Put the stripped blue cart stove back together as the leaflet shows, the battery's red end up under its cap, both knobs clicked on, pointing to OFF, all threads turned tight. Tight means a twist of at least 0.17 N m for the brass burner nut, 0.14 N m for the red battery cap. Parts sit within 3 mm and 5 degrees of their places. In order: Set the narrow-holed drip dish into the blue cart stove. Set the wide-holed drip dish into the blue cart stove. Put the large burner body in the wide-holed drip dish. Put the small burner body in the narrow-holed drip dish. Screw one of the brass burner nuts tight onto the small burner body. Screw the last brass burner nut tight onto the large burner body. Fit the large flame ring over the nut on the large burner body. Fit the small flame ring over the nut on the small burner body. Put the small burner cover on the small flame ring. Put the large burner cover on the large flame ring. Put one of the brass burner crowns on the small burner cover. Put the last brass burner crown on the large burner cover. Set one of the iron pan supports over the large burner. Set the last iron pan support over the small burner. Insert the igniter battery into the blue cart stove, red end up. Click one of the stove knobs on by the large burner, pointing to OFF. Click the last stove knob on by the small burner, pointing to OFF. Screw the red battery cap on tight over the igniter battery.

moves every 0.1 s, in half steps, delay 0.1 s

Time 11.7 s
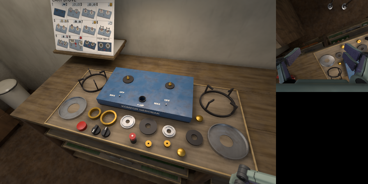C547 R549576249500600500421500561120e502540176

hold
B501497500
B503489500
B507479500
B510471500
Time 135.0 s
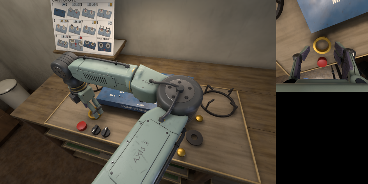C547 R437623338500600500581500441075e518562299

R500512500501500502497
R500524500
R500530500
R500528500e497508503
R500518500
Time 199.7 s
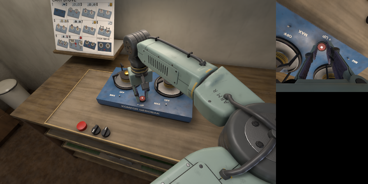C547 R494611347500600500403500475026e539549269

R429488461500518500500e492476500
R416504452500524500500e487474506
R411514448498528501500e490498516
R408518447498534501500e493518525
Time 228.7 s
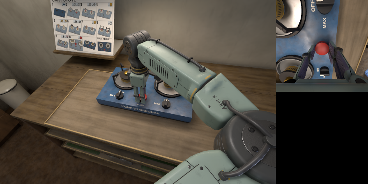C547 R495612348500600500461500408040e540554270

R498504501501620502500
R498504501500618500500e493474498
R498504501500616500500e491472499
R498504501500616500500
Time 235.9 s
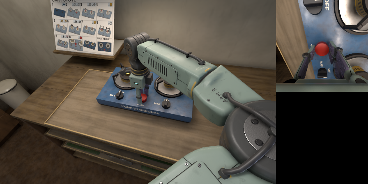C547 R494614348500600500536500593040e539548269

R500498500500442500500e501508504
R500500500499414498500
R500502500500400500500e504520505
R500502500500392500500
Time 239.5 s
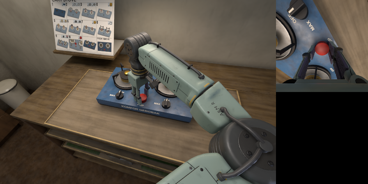C547 R495614348500600500419500441040e541562271

R498498501500600500500
R498498501500586500500e498484499
R498498501500572500500
R498498501500566500500
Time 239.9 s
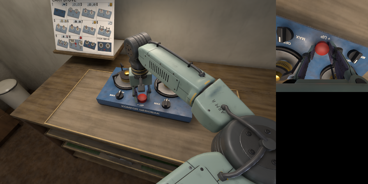C547 R495614348500600500400500502040e541559270

R500500500500490500500e500500500
hold
hold
hold
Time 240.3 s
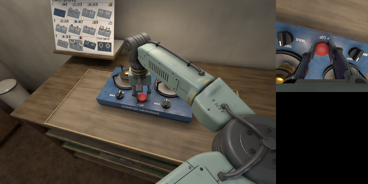C547 R495614347500600500400500505040e541558270

hold
R501500502501512502500
R501500502501526502500
R501500502501522502500
hold
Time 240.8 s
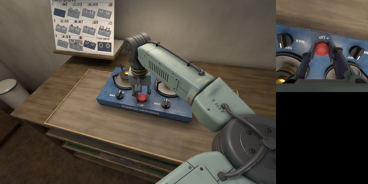C547 R495614347500600500401500513040e541558270

hold
R501500502501500502512
hold
R501500502
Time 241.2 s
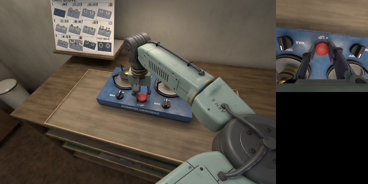C547 R495614347500600500401500517041e541558270

hold
R500498500
R500490500501502502500
R500476500501502502528
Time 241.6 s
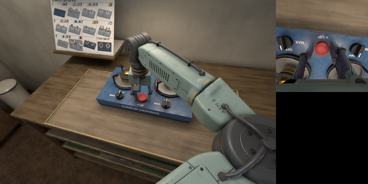C547 R495614348500600500401500517052e541559270

R500454500502502499500
R499432498e493462496
R496416487e493454490
R494410473e495452483
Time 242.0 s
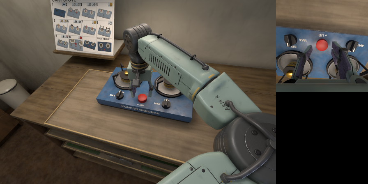C547 R495605348499600501402499518064e540554269

R488416454e501458470
R483428436498500501500e505464461
R478440423e508470451
R477450419e509474449
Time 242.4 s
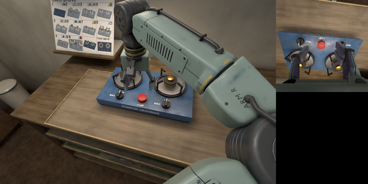C547 R492588339499600501402499518080e540545263

R480458420e508478451
R481466431e508484458
R487476450e503488470
R490486467
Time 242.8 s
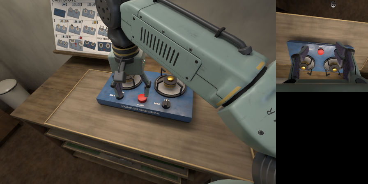C547 R488579323500600501402499518080e542541253

R495494485
hold
hold
hold
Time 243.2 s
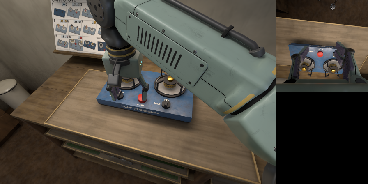C547 R487577319499600501402499518080e542540251

hold
hold
hold
hold
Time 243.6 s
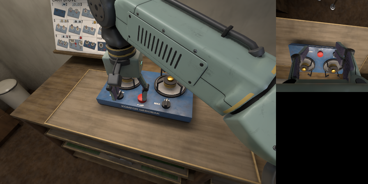C547 R487577319499600500402499518080e542540251

hold
hold
hold
hold
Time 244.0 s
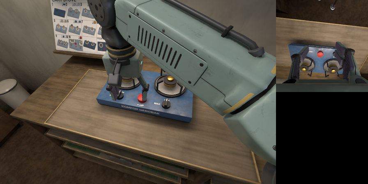C547 R487577319499600500402499518080e542540251

done
